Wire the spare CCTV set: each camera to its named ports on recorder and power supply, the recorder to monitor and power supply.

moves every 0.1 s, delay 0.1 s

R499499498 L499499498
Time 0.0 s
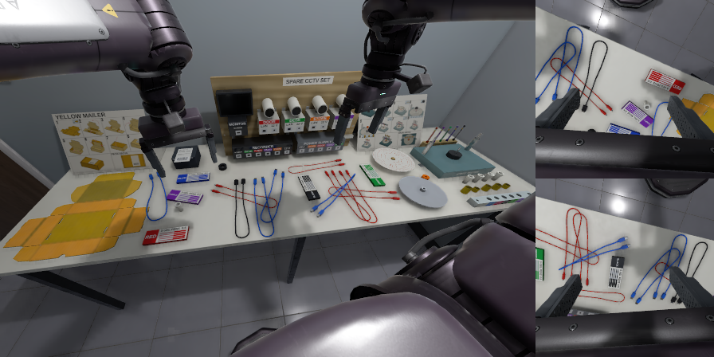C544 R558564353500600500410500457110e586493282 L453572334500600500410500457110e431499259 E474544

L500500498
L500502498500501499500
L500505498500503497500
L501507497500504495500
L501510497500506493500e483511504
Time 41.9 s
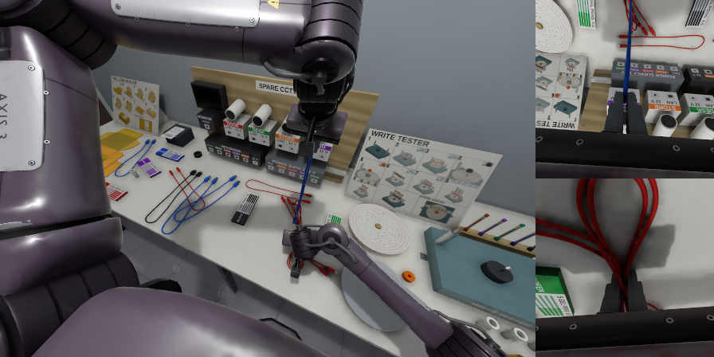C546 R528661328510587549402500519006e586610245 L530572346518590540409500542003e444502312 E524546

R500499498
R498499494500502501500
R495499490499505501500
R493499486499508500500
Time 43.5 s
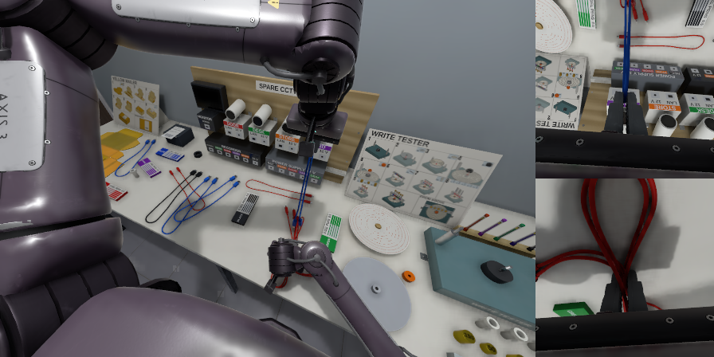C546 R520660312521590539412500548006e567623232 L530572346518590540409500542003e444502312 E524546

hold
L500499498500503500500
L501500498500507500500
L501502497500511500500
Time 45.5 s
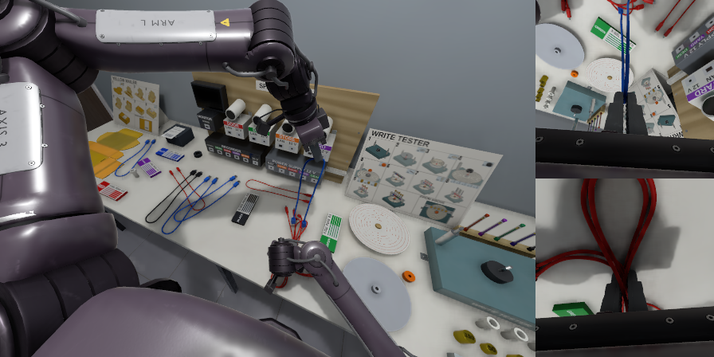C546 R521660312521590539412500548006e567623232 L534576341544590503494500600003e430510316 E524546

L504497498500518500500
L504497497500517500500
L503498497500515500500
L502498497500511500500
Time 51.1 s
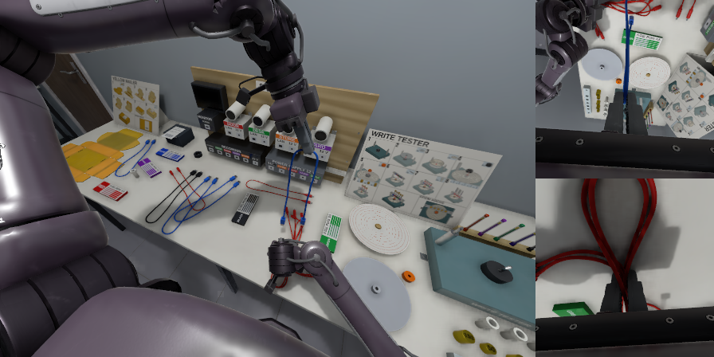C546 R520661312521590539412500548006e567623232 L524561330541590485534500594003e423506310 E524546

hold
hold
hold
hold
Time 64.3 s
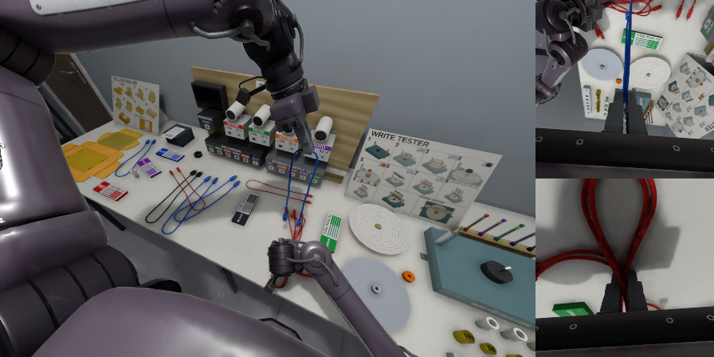C546 R520661312521590539412500548006e567623232 L524561330541590485534500594003e423506310 E524546

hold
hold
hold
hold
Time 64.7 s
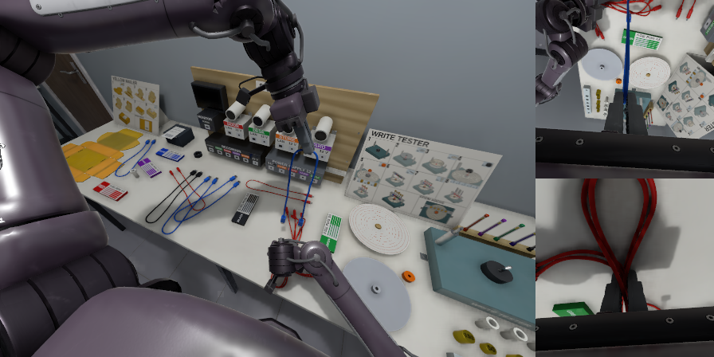C546 R520661312521590539412500548006e567623232 L524561330541590485534500594003e423506310 E524546

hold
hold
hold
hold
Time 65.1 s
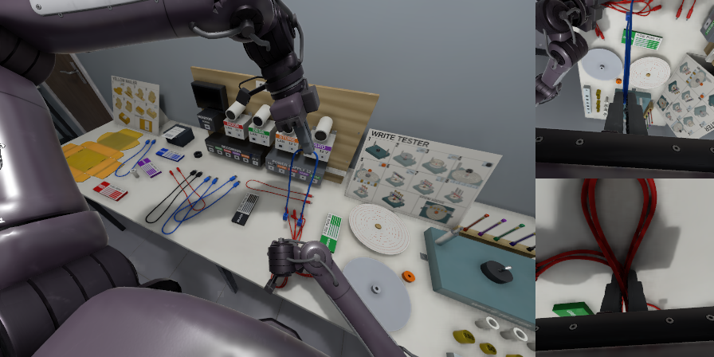C546 R520661312521590539412500548006e567623232 L524561330541590485534500594003e423506310 E524546

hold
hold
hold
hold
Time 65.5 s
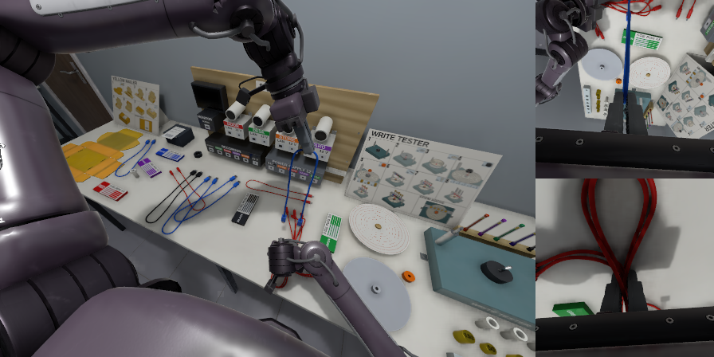C546 R520661312521590539412500548006e567623232 L524561330541590485534500594003e423506310 E524546

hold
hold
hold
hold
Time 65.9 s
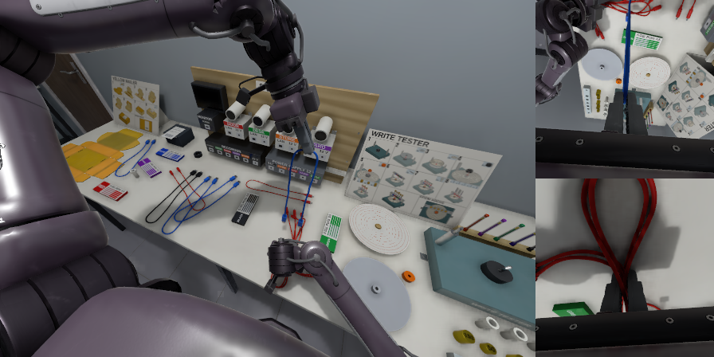C546 R520661312521590539412500548006e567623232 L524561330541590485534500594003e423506310 E524546

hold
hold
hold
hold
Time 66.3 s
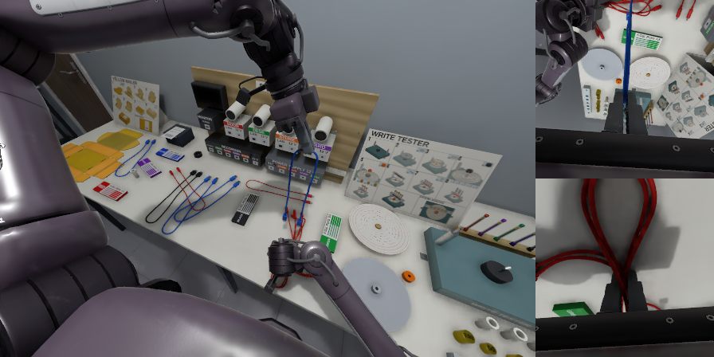C546 R520661312521590539412500548006e567623232 L523561330541590485534500594003e423506310 E524546

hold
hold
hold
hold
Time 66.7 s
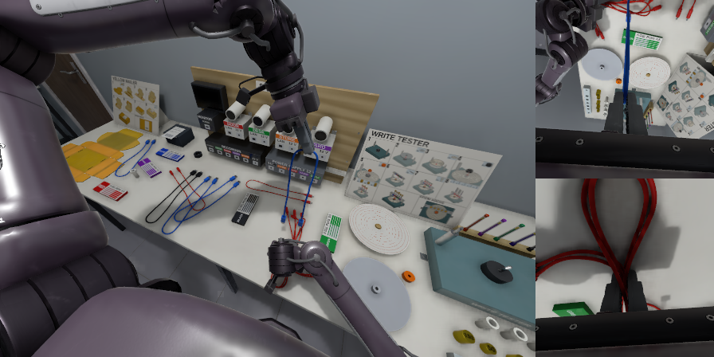C546 R520661312521590539412500548006e567623232 L524561330541590485534500594003e423506310 E524546

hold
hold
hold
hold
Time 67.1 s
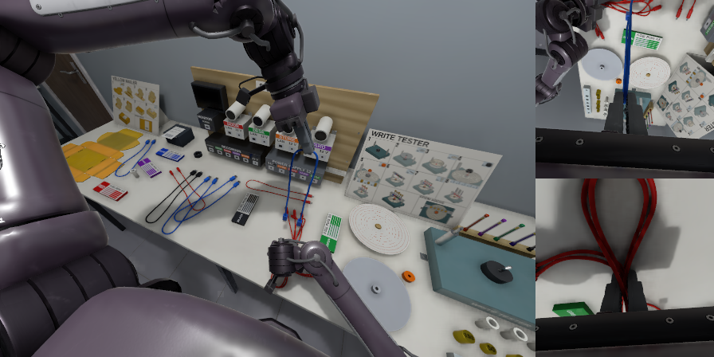C546 R520661312521590539412500548006e567623232 L524561330541590485534500594003e423506310 E524546

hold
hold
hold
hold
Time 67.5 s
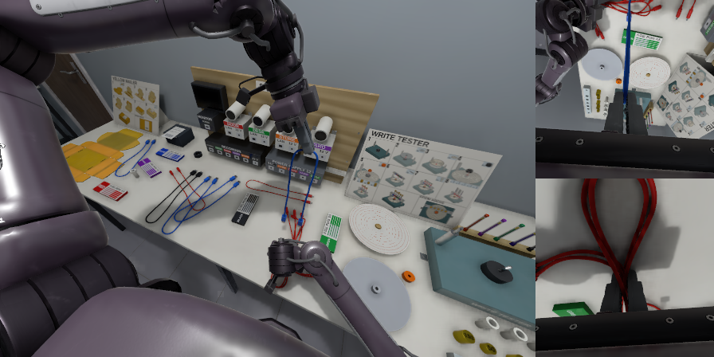C546 R520661312521590539412500548006e567623232 L524561330541590485534500594003e423506310 E524546

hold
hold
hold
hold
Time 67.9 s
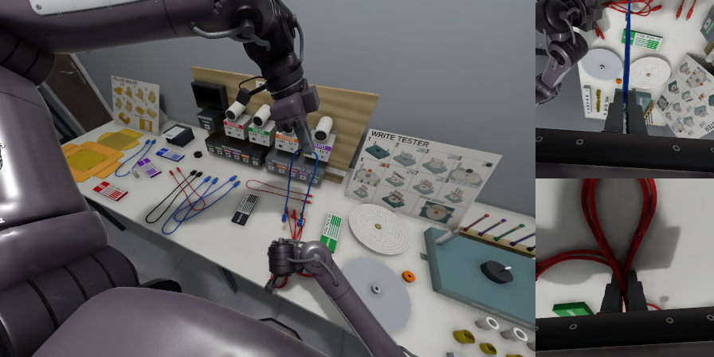C546 R520661312521590539412500548006e567623232 L524561330541590485534500594003e423506310 E524546

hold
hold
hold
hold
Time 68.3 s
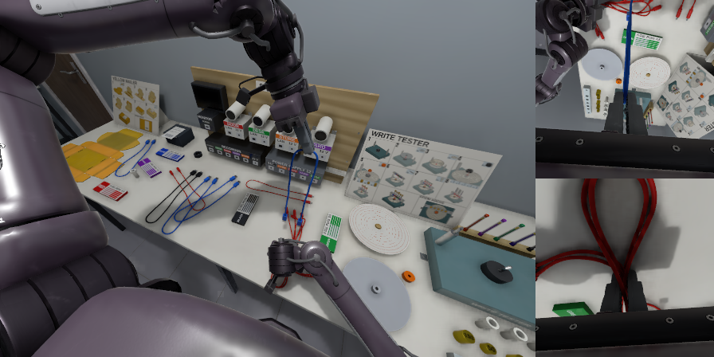C546 R520661312521590539412500548006e567623232 L524561330541590485534500594003e423506310 E524546

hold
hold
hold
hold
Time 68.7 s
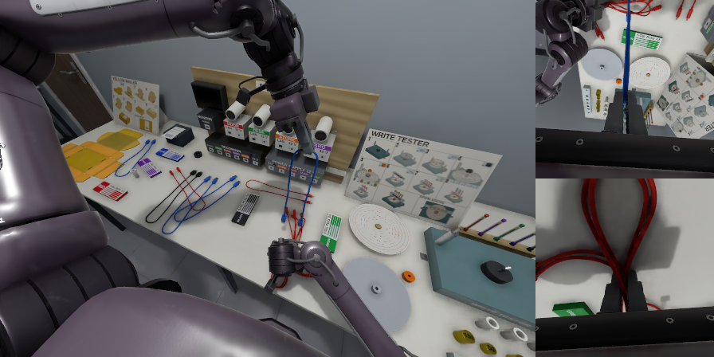C546 R520661312521590539412500548006e567623232 L524561330541590485534500594003e423506310 E524546

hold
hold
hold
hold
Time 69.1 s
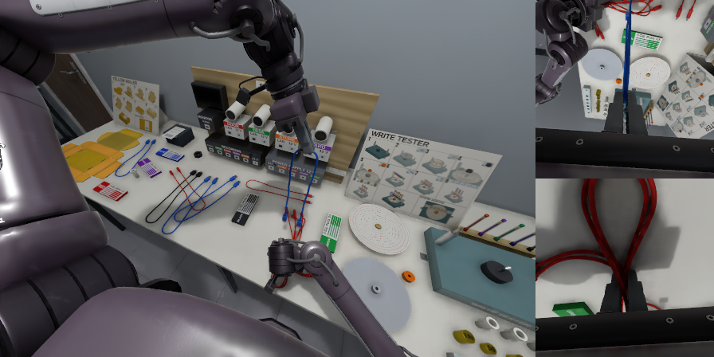C546 R520661312521590539412500548006e567623232 L524561330541590485534500594003e423506310 E524546

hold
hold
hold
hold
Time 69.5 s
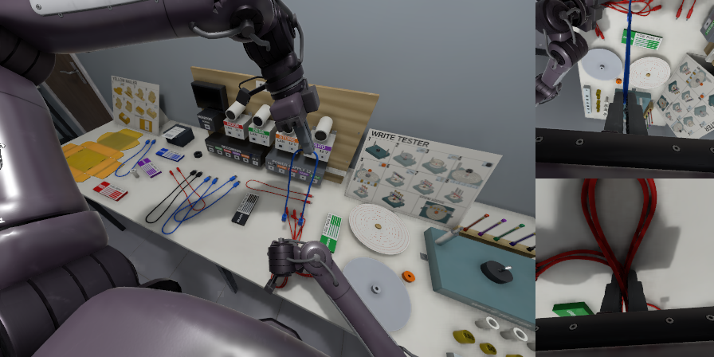C546 R520661312521590539412500548006e567623232 L524561330541590485534500594003e423506310 E524546

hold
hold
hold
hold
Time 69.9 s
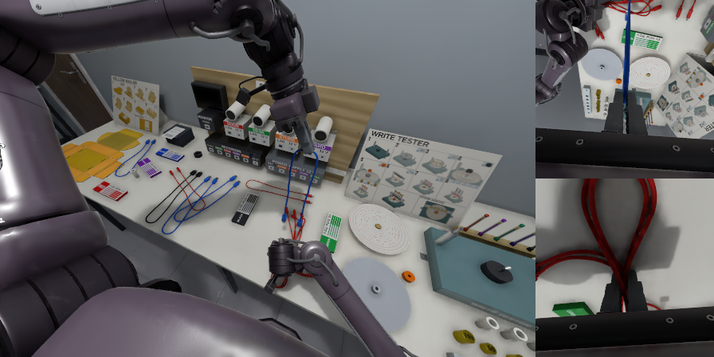C546 R520661312521590539412500548006e567623232 L524561330541590485534500594003e423506310 E524546

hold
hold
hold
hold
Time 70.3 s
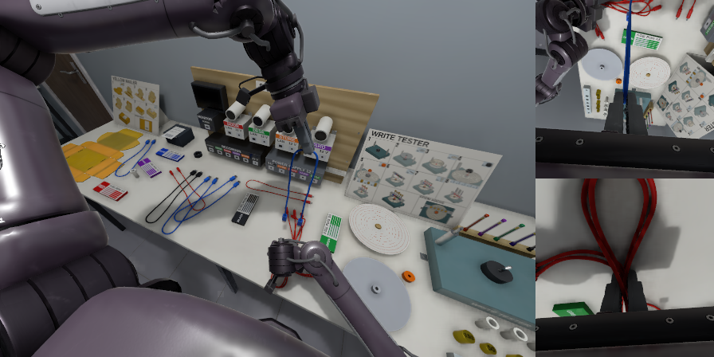C546 R520661312521590539412500548006e567623232 L524561330541590485534500594003e423506310 E524546

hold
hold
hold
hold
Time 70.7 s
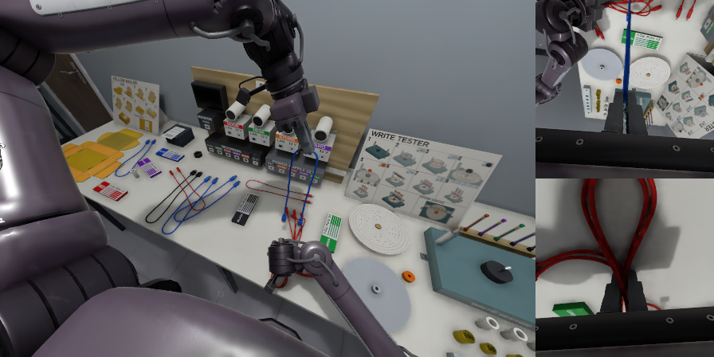C546 R520661312521590539412500548006e567623232 L524561330541590485534500594003e423506310 E524546

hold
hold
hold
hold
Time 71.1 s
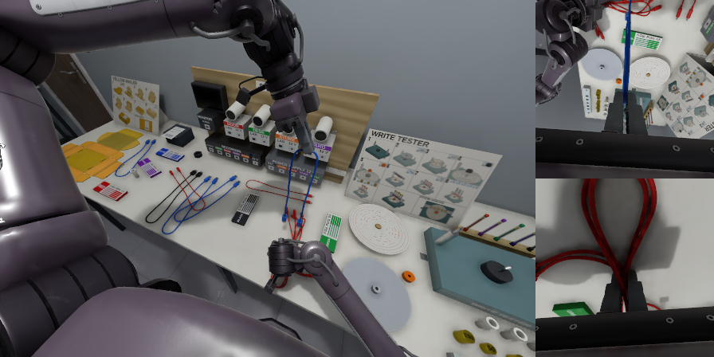C546 R520661312521590539412500548006e567623232 L524561330541590485534500594003e423506310 E524546

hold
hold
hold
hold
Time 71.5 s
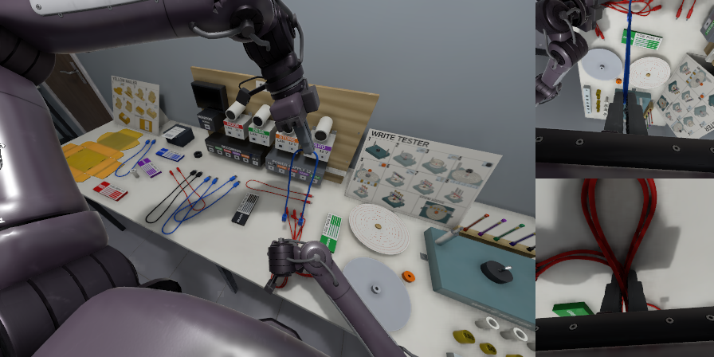C546 R520661312521590539412500548006e567623232 L524561330541590485534500594003e423506310 E524546

R500500499 Le502496499
L501500498
Re505490506 Le501495502
R501500499e509484508 Le501493504
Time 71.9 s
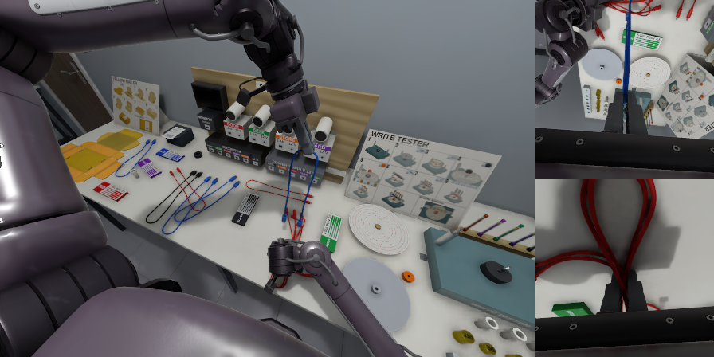C546 R520662312521590539412500548006e568621233 L524562330541590485534500594003e423506310 E524546

Re511480510 L500500499e500491505
Re512478511 Le500491505
Re513475512 Le500490506
Re513472513 Le501488506
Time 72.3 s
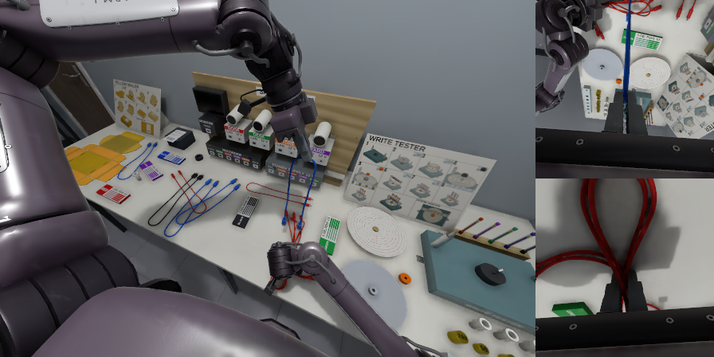C546 R520667312521590539412500548006e572620236 L524568330541590485534500594003e422508311 E524546

Re511471513 Le501487506
Re510470513 Le501487506
Re508470513 Le502487506
Re506471512 Le502487506
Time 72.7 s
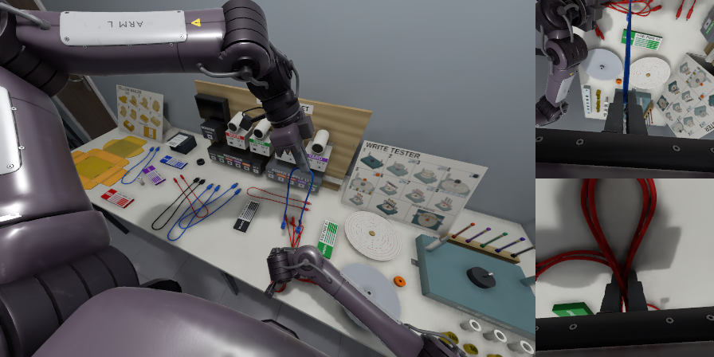C546 R521677312522590539412500548006e578614243 L524578330541590485534500594003e422511313 E524546

Re504472511 Le502487506
Re502474510 Le503487506
Re501476508 Le503488505
Re500480507 L500499498e503489505
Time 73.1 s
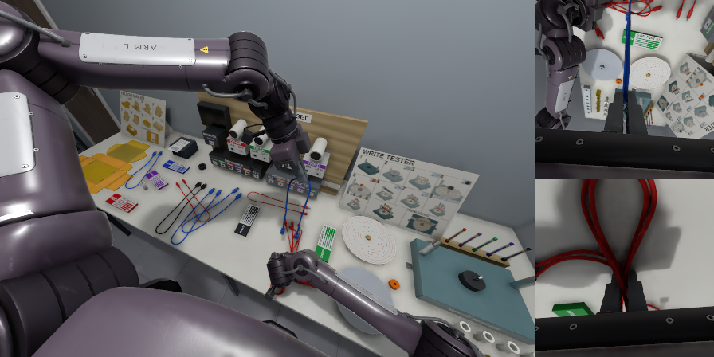C546 R521685312522590539412500548006e579613246 L524586330541590485534500594003e422514315 E524546

Re499483506 Le503491504
R500498499e499486504 Le503492504
Re499489503 L501498499
hold
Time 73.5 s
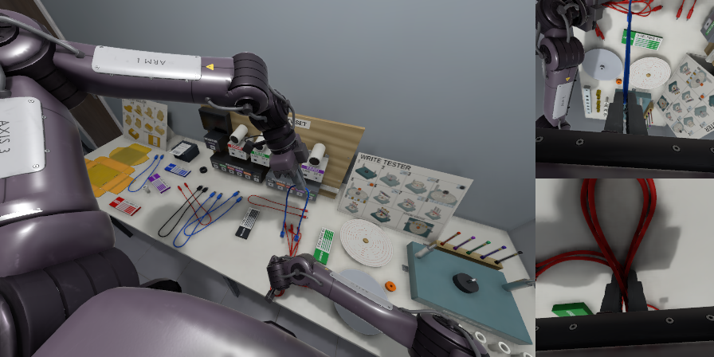C546 R520692312521590539412500548006e579611249 L523592330541590485534500594003e422517316 E524546

hold
hold
hold
hold
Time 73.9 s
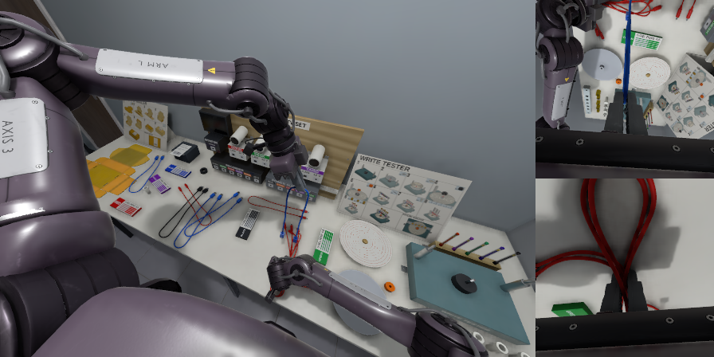C546 R520693312521590539412500548006e579611249 L524593330541590485534500594003e422517317 E524546

hold
hold
hold
hold
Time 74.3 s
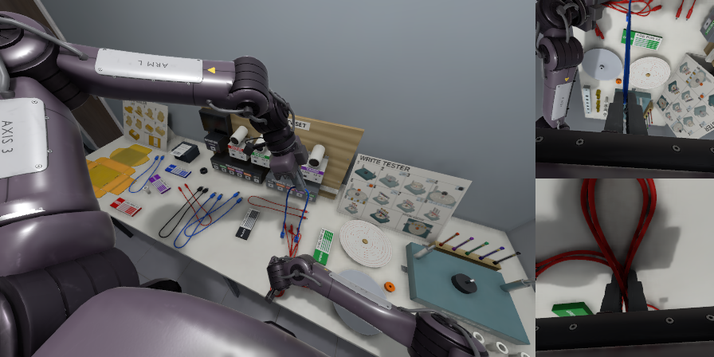C546 R520693312521590539412500548006e579611249 L524593330542590485534500594003e422517317 E524546

hold
hold
R499499495500501500500 L492500499500497500500
R498499491500503500500 L483501502500493500500
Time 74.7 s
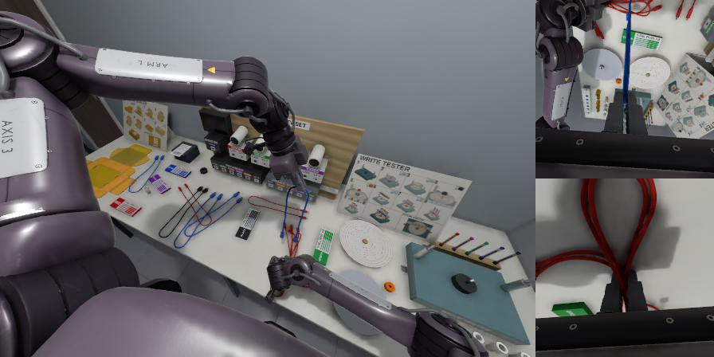C546 R520692312521590539412500548006e578611249 L523593330542590485533500594003e421517316 E524546

R497499489500503500500 L471502505500489500500
R497499491500502500530 L460504507500485500500
R499499494 L455505509500482500500
L453505510500482501500
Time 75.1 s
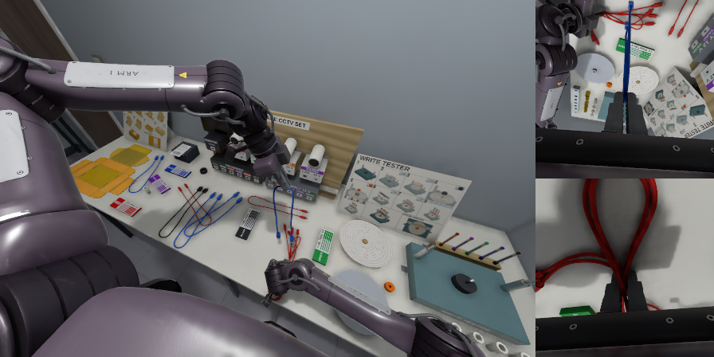C546 R519692308522590538414500551006e578613247 L509595334544589494514500599003e405525310 E524546

R501500499 L453506510500482501500e465532480
L454506510501482501500e468537479
L453506510500481501500
L452505510500481501500
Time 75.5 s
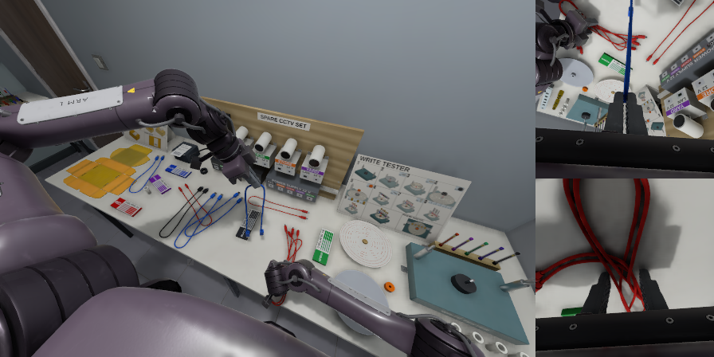C546 R519693308523590538414500551036e578613247 L490598338544590505489500599003e393538302 E524546

L452504510501482501500
R500498498 L453505508500482501500
R499492497 L457506505500482501500
R499484496 L461507502500483501500
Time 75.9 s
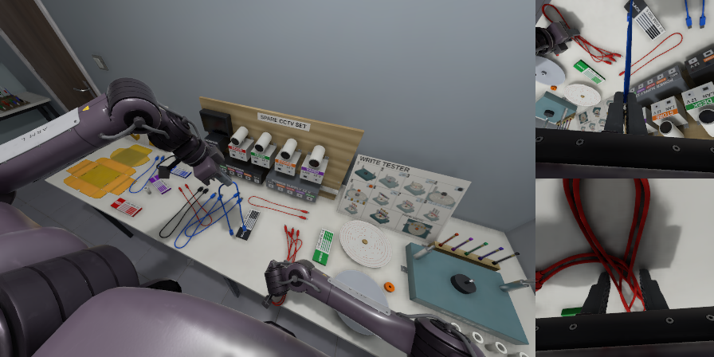C546 R519693308523590538414500551036e579613246 L467601344540590518458500591003e382557286 E524546

R498476493 L464508498500484501500e491519471
R497471492 L464509496500484501500e491511468
R497469492 L464509494500483501500e492508466
R499469492 L466510493500483500500e494505466
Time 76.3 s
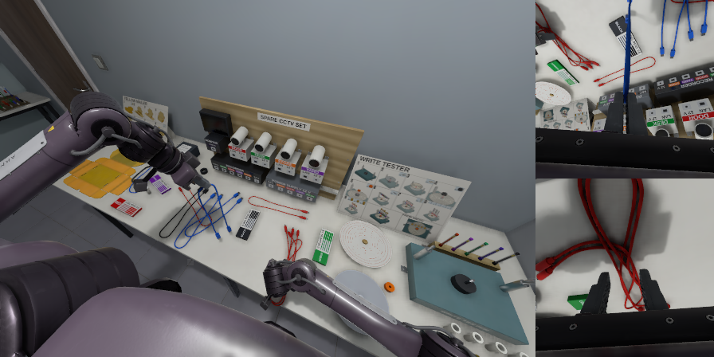C546 R518682306522590538414500551036e578617239 L450605343534590528437500577003e378564272 E524546

R504469493501499500500 L475518492500486501500e495497470
R512469494502498499500 L488527490499489503500e496488481
R525470496504497498500 L507530487499493505500e498483498
R536471497505496498500 L523532483498497506500e499484515
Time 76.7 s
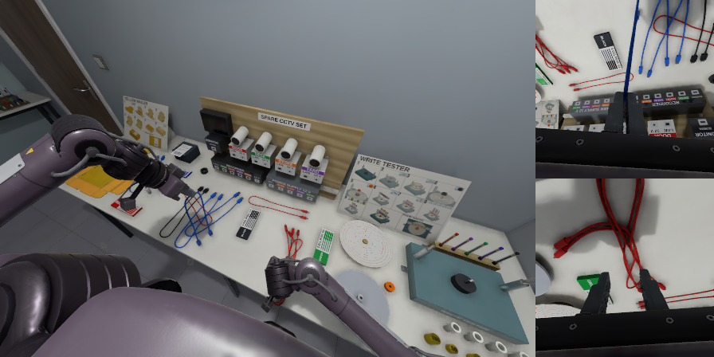C546 R520669304522589539413500549036e577620232 L441613341527591533423500564003e377562263 E524546

R543472499506496498500 L531531480498499506500
R544474499506495497500 L532530479498499506500
R543473498506495497500 L531529479499498505500
R543474498505495497500e529483482 L529531479499498505500
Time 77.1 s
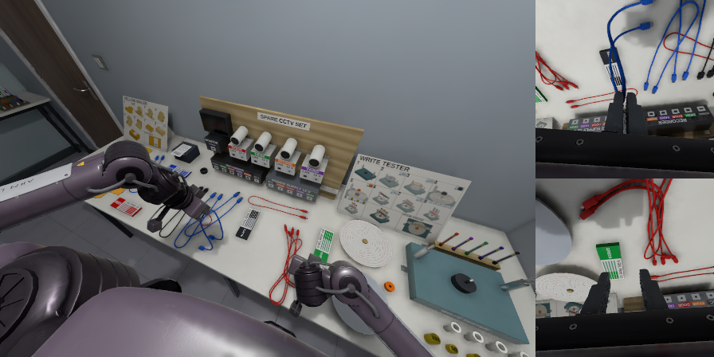C546 R540655303522584549409499542036e592616219 L454629332515594531421493561003e379554280 E524546

R543474498505495497500e532478485 L528532479499498506500
R543474499506495498500e541468487 L528532481499498506500
R545475499506495498500e549453487 L528533481499498506500
R546476499505495498490e549441482 L528533481499498506500
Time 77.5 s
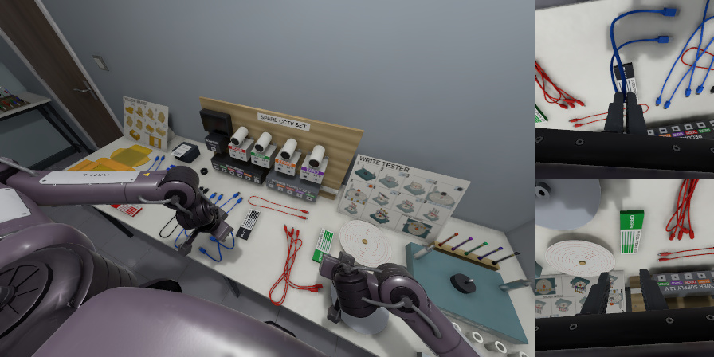C546 R559644302520579558406499534036e610601212 L466644324506595530420487558003e395555307 E524546

R546478500505496498500e540438473 L528533481499499505500
R546479501505496498500 L527534481499499505500e564518542
R546480501505496498500 L526535481499498505500
R547481503505496499500 L525535482499498505500
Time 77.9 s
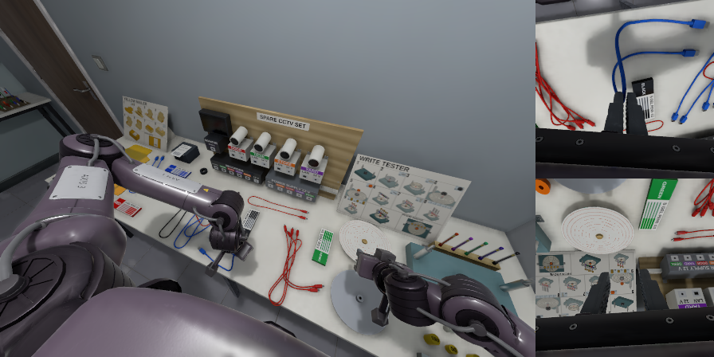C546 R579634303519574565404500528034e622576198 L478660316497596528420481557003e422564326 E524546

R548484505505497499500 L525536482500499504500
R548485505504497499500 L524536483500499503500
R547486505504497499500 L522536484500499503500
R547485505504497499500 L519533486501500502500e537524494
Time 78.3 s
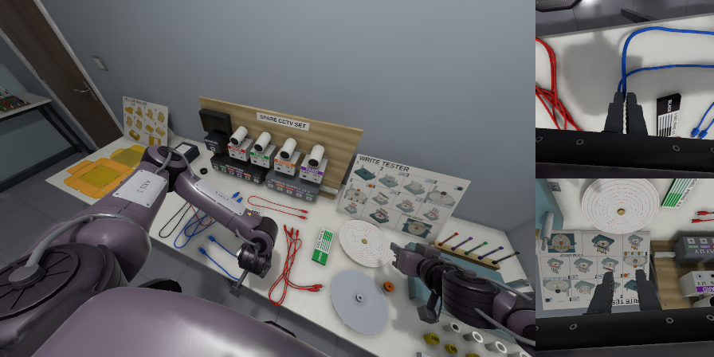C546 R598628305517570570403499524026e623563189 L487675309491596528420476555003e440574328 E524546

R547486505504497499500 L514525490e525516494
R546486505504497499500 L509516493
R542487505504498499500 L503508496500500500500
R537487504504498499500
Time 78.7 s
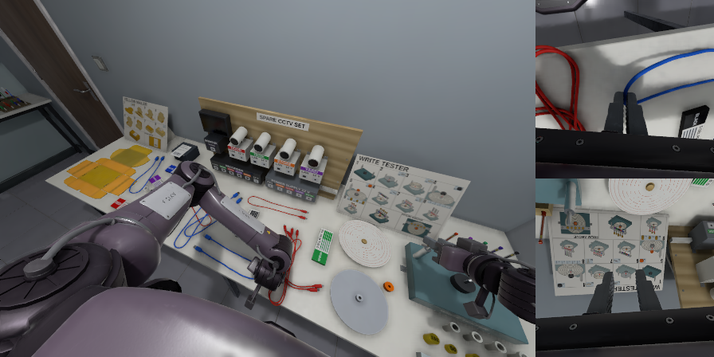C546 R622622308514564575402499519026e622552183 L494687304488595529420474555003e452584325 E524546

R527491503
R517494502501499499500
R507496501
hold
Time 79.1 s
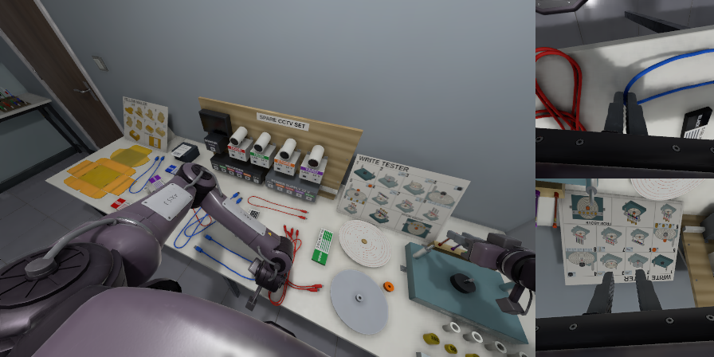C546 R633619309513562577401500517026e621551183 L494687304488595529420474555003e452584325 E524546

hold
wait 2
R498500499
R497500499
hold
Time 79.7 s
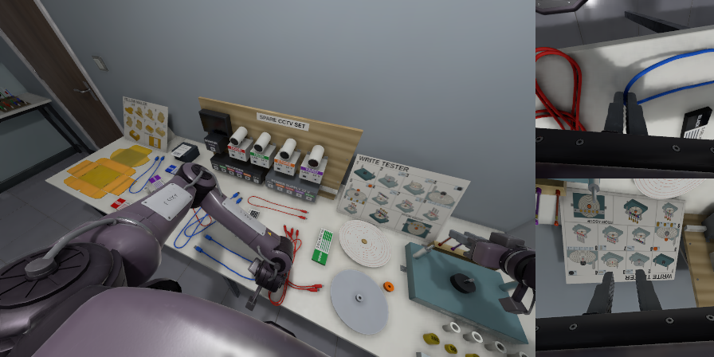C546 R633619309513562578401500517026e622551183 L494687304488595529420474555003e452584325 E524546

hold
hold
L499501499500500500523
L499503500
L498504500
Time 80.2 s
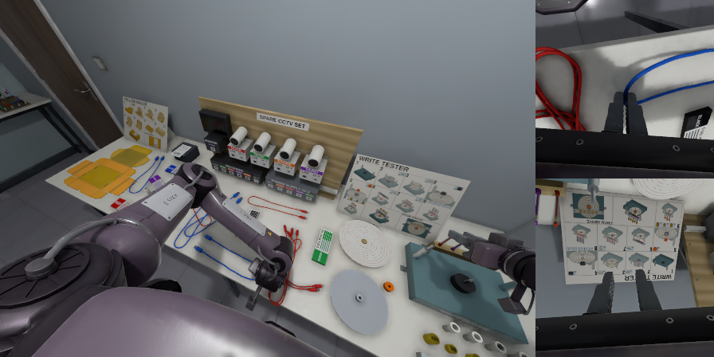C546 R633619309513562578401500517026e622551183 L494688304488595529420474555003e452584325 E524546

L498504499
hold
hold
hold
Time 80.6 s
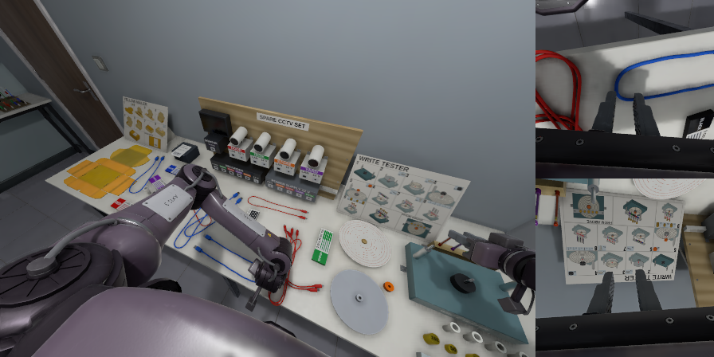C546 R633619309513562578401500517026e622551183 L494689304488595529421474555026e452585325 E524546

L499499500
L499492501500501498500
L498484503499503496500
L497477505499505495500
